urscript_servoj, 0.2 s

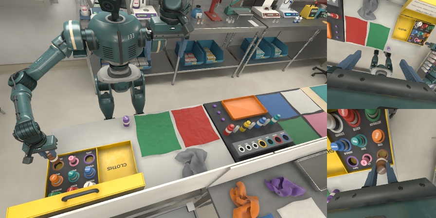R joints 56 53 -51 77 68 -93 17, 523 -399 156, 4 1 -100, -1 -100 -1, 24. L joints 143 5 -124 40 -37 115 -149, 480 115 620, 0 0 -100, 0 -100 0, 110. Torso joints 490. Base. Camera 962 -88 961, -57 28 -77, 30 95 13
servoj([0.9727, 0.9194, -0.8843, 1.3438, 1.1839, -1.6298, 0.2881]) # right
rq_move(199) # right
servoj([2.4910, 0.0930, -2.1557, 0.7021, -0.6492, 2.0121, -2.5998]) # left
rq_move(0) # left
set_torso([0.490])
set_base([0.000, 0.000, 0.0000])

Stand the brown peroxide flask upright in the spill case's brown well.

servoj([0.9403, 0.8900, -0.8971, 1.2735, 1.1531, -1.5624, 0.2491]) # right
rq_move(210) # right
servoj([2.4919, 0.0947, -2.1556, 0.7048, -0.6487, 2.0117, -2.5991]) # left
